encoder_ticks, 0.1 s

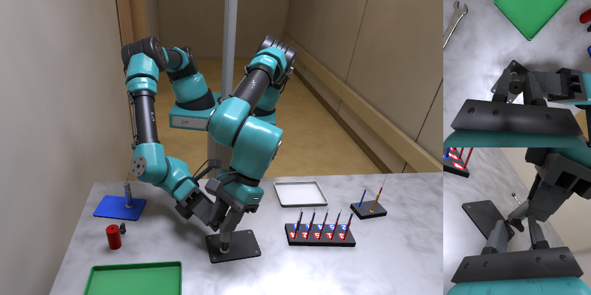R joints -7 68 62 110 37 -19, 855 73 65, 67 73 -11, 48 -31 82, 40. L joints -11 66 41 -6 54 -32, 893 99 103, 33 -31 -89, -68 -74 0, 27. Camera 1372 140 589, -84 -9 -53, -13 99 4
1968,2819,2752,3296,2464,1831,40,1921,2802,2515,1983,2663,1681,27

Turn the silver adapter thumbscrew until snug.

1968,2820,2752,3296,2465,1558,0,1922,2803,2514,1984,2664,1681,0
